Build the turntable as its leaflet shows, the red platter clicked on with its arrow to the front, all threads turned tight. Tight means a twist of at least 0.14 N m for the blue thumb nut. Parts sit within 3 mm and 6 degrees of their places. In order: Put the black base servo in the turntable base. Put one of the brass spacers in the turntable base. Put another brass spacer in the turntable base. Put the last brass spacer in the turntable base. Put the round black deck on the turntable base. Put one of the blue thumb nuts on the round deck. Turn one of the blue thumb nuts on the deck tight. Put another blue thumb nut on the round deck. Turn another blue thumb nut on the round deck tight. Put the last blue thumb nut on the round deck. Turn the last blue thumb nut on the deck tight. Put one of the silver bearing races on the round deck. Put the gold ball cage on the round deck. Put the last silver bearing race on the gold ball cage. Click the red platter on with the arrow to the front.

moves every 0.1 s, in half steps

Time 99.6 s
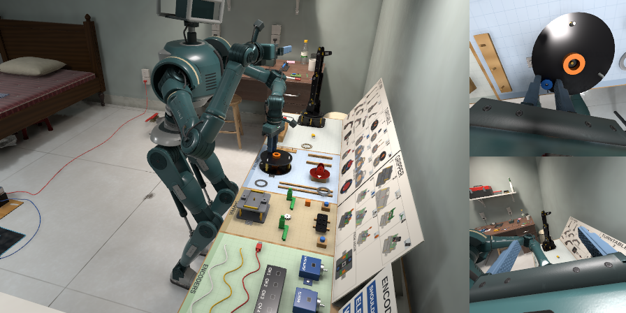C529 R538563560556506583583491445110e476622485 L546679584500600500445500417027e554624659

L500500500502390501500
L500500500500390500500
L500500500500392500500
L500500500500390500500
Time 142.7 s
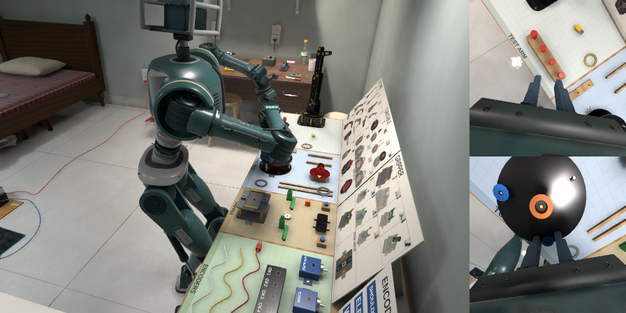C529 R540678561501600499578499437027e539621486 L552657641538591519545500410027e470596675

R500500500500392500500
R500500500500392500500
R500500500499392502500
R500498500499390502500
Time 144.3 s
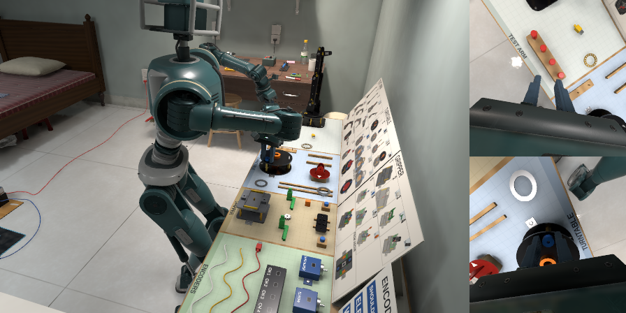C529 R540678561501600500413501549027e543606488 L552657641538591519545500410027e470596675

R500500500500462500500
R500500500498484499500
hold
R500500500500500500500
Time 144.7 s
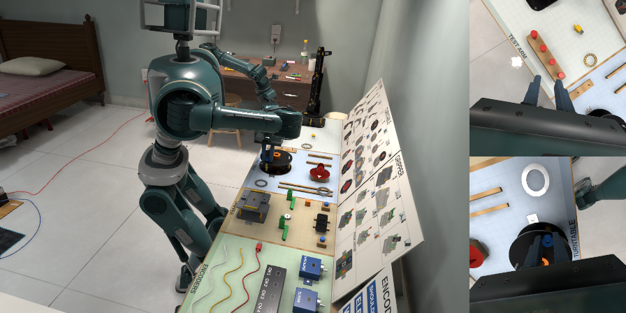C529 R540678561501600500405501533020e543605488 L552657641538591519545500410027e470596675

hold
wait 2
R500500500500546500500
R500500500500592500500e498518496
R500500500500608500500
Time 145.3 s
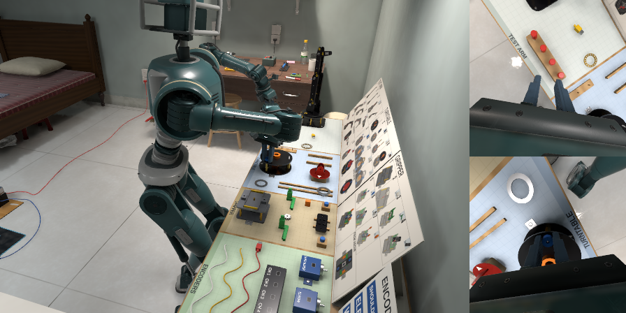C529 R540678561501600500428501570020e543607488 L552657641538591519545500410027e470596675

R500500500500608500500
R501500498500610500500
R501500498501610498500
R501500498501610498500
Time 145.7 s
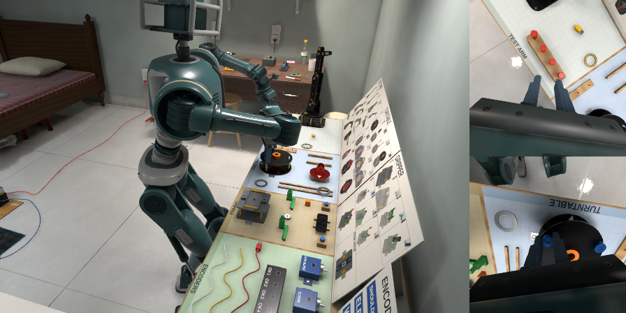C529 R540678561501600500504500600020e542610487 L552657641538591518545500410027e470596675

R501500498500610500500
R501500498500610500500
R501500498501610498500
R501500498501610498500
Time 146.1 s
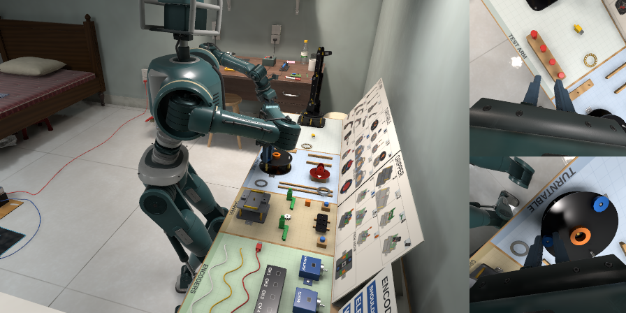C529 R540678561501600500576499564020e542614487 L552657641538591518545500410027e470596675

R501500498501610498500
R501500498500610500500
R501500498500610500500
R499500497501608498500
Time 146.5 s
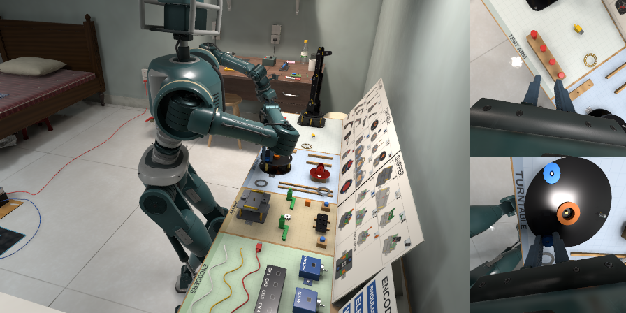C529 R540678561501600500599499487020e541618486 L552657641538591518545500410027e470596675

R499500497501610498500
R499500497500610500500
R499498497500608500500
R499498497500610500500e488530500
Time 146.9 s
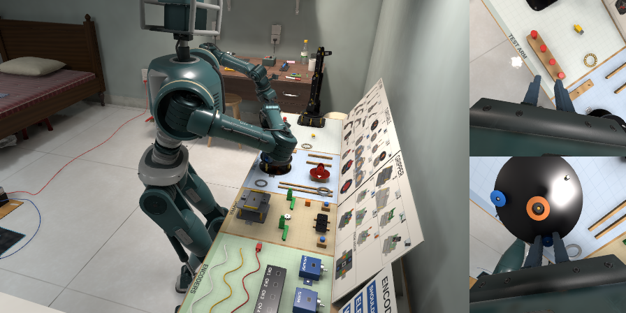C529 R541678561501600500557499418020e539622486 L552657641538591518545500410027e470596675

R498498499500608500500
R498498499500610500500
R498498499500608500500
R498498499500610500500
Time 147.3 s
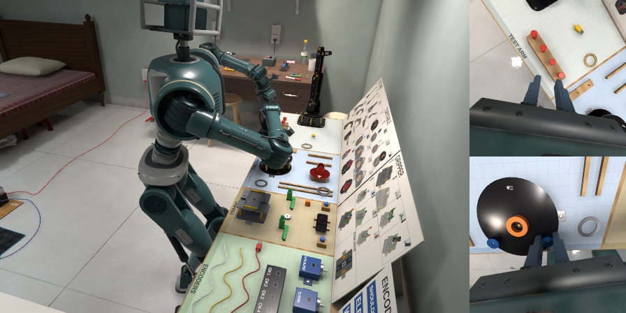C529 R541678561501600499478500402020e536629486 L552657641538591518545500410027e470596675

R500498500501610498500
R499498502501610498500
R499498502503602499500
R499498502503572499500
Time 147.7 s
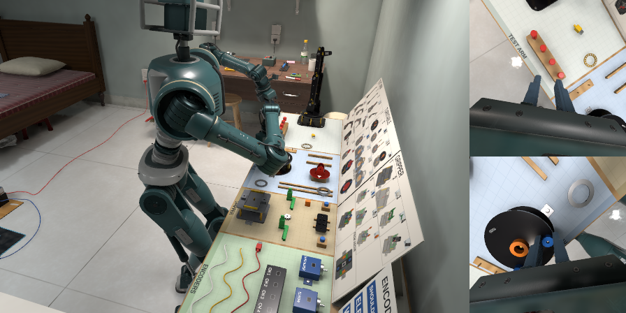C529 R540679561501600500416501446020e533635487 L552657641538591519545500410027e470596675

R499498502500532500510
R499498502500470500507
R499498502500416500500
R501500498500394500500
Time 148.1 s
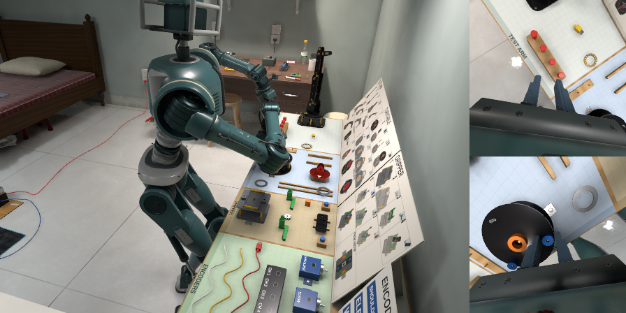C529 R540678561501600499438500422027e534633487 L552657641538591519545500410027e470596675

R501500498500392500500
R500500500500390500500
R500500500499390502500
R500500500499390502500
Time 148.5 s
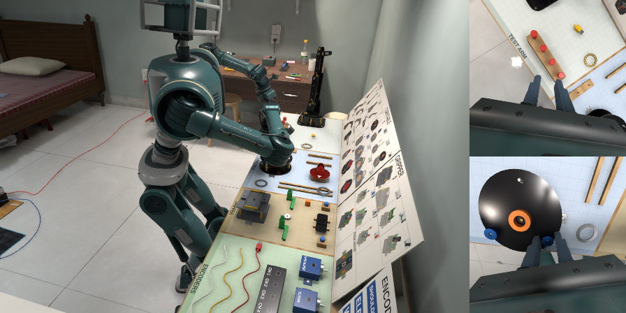C529 R540678561501600500516499401027e537626486 L552657641538591519545500410027e470596675

R500500500500392500500
R498500499500390500500
R500500500499390502500
R500500500500392500500
